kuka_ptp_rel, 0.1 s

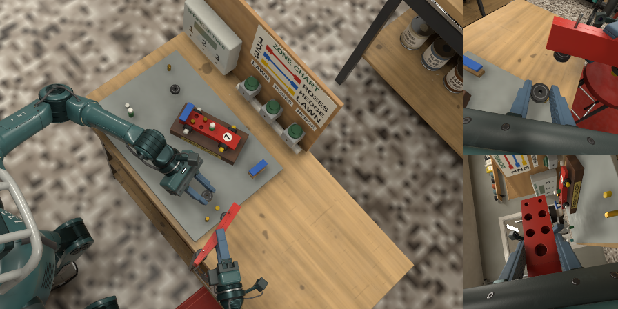R joints 36 51 -36 95 -39 48 12, 516 -142 173, 28 96 0, -1 0 -100, 44. L joints 59 27 -57 100 -117 55 2, 542 -27 133, 42 -70 -58, -85 -52 0, 29. Torso joints 341. Base. Camera 299 -289 1420, 26 24 -94, 88 -46 12

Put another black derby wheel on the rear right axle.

R: GRIP(34.0)
L: PTP_REL {A1 2.22, A2 -1.71, A3 0.28, A4 -0.69, A5 0.20, A6 1.78, A7 1.39}
L: GRIP(0.0)
